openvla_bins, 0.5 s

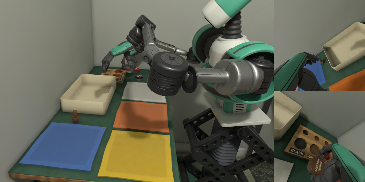R -52 -158 1406, -3 90 44, -95 -17 28, 49, tips 15 14 124, 24 77 125, 6 78 125, -10 43 56, -22 42 51. L -78 -93 901, -4 90 44, 100 5 0, 96, tips 15 12 123, 21 -106 124, 4 -106 125, -13 -107 122, -28 -104 102. Base. Camera 557, 4 -90 -44

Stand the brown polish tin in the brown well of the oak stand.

74 134 139 128 128 128 91 128 128 128 128 128 128 128 128 128 128 128 128 128 128 128 128 128 128 128 128 128 255 128 128 128 128 128 128 128 128 128 128 128 128 128 128 128 128 128 128
